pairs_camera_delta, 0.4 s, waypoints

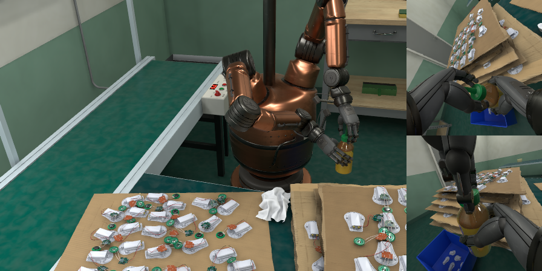R 529 68 1617, 89 43 18, -8 52 -85, 47, tips 13 13 105, 17 71 106, 4 75 105, -10 78 102. L 510 6 1579, 8 85 52, -31 -47 82, 43, tips 13 -12 105, 20 -68 105, 5 -67 106, -8 -34 55. Camera 1043, -7 -86 -51

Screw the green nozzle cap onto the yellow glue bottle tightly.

R: position x=+0 y=+0 z=+0 rotation rx=+0.0 ry=+0.1 rz=+0.1 grip=-15 thumb thumb_x=+3 thumb_y=+30 thumb_z=-7 index index_x=+0 index_y=-17 index_z=-1 middle middle_x=-1 middle_y=-10 middle_z=-1 ring ring_x=+0 ring_y=+0 ring_z=+0 | L: position x=-2 y=+0 z=+0 rotation rx=+0.2 ry=-0.3 rz=+0.6 grip=-5 thumb thumb_x=+0 thumb_y=-4 thumb_z=+0 index index_x=+0 index_y=+4 index_z=+0 middle middle_x=+0 middle_y=+4 middle_z=+0 ring ring_x=+0 ring_y=+0 ring_z=+0
